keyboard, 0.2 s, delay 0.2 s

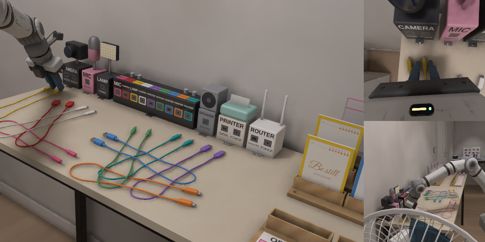R -380 481 1278, 20 89 42, 90 0 -43, 22. Camera 508, 3 41 91, 100 -8 0

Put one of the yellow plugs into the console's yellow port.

> f5
